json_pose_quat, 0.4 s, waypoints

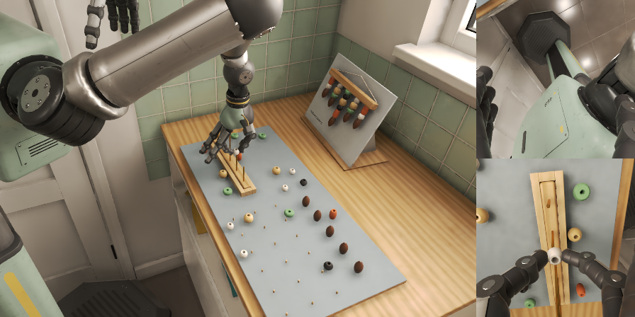R 471 -277 114, -3 1 -100, -89 45 3, 13, tips 0 -17 144, 23 90 140, 0 14 145, -23 90 140. L 227 -168 481, -22 3 -98, -82 -55 17, 126, tips 0 76 145, 23 -74 147, 0 -74 147, -23 -74 147. Camera -141 -803 728, 60 50 -63, 65 -76 1
{"right": {"position": [0.471, -0.277, 0.114], "rotation": [0.009, 0.526, -0.851, -0.013], "gripper": 0.013, "thumb": [0.000, -0.017, 0.144], "index": [0.023, 0.090, 0.140], "middle": [0.000, 0.014, 0.145], "ring": [-0.023, 0.090, 0.140]}, "left": {"position": [0.227, -0.168, 0.481], "rotation": [0.039, 0.874, -0.474, -0.103], "gripper": 0.126, "thumb": [0.000, 0.076, 0.145], "index": [0.023, -0.074, 0.147], "middle": [0.000, -0.074, 0.147], "ring": [-0.023, -0.074, 0.147]}}

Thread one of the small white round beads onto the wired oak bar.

{"right": {"position": [0.471, -0.278, 0.068], "gripper": 0.000, "thumb": [0.000, -0.010, 0.142], "index": [0.023, 0.090, 0.139], "middle": [0.000, 0.004, 0.142], "ring": [-0.023, 0.090, 0.139]}, "left": {"position": [0.227, -0.169, 0.481]}}
